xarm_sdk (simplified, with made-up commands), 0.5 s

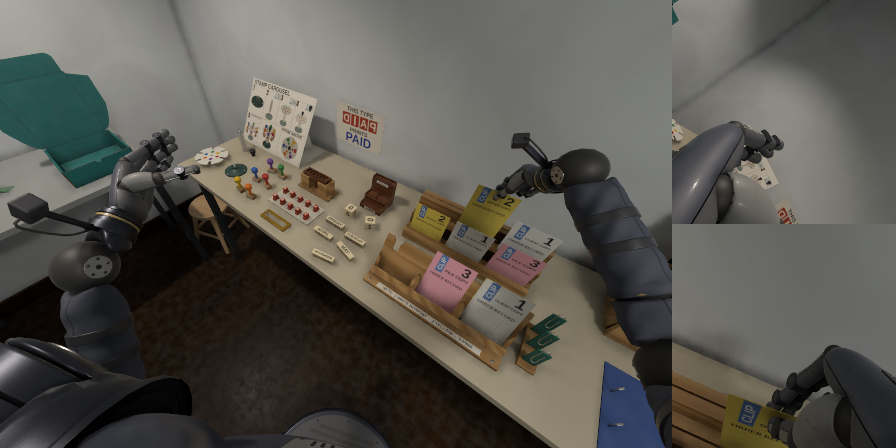R 722 -248 255, 17 31 -93, 92 -40 4, 0, tips 15 39 124, 24 51 126, 7 52 125, -9 40 63, -21 39 57. L 431 405 438, 83 -53 16, -51 -85 -13, 96, tips 15 12 123, 21 -106 124, 4 -106 125, -13 -107 122, -28 -104 102. Camera 126 22 683, 65 19 -74, 28 -96 0
right.set_servo_cartesian([722.1, -247.6, 254.7, 177.7, -20.7, 67.3])
right.set_gripper_position(0)
right.move_thumb(14.9, 39.0, 124.2)
right.move_index(23.7, 51.1, 125.7)
right.move_middle(6.8, 52.2, 125.5)
right.move_ring(-9.5, 40.2, 62.6)
right.move_little(-20.8, 38.8, 56.7)
left.set_servo_cartesian([430.7, 404.5, 438.1, -38.7, -77.9, -172.9])
left.set_gripper_position(850)
left.move_thumb(15.0, 12.0, 123.1)
left.move_index(21.1, -105.6, 124.2)
left.move_middle(4.0, -106.2, 125.3)
left.move_ring(-12.6, -106.9, 121.5)
left.move_little(-28.1, -104.4, 102.2)

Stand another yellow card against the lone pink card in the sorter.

right.set_servo_cartesian([662.3, -220.1, 309.1, 183.9, -20.3, 65.1])
right.move_thumb(15.3, 44.5, 122.2)
right.move_index(22.8, 47.9, 124.6)
right.move_middle(6.5, 49.4, 124.3)
right.move_ring(-9.9, 41.5, 59.3)
right.move_little(-20.4, 39.8, 54.8)
left.set_servo_cartesian([430.5, 404.5, 438.1, -38.6, -77.9, -172.9])
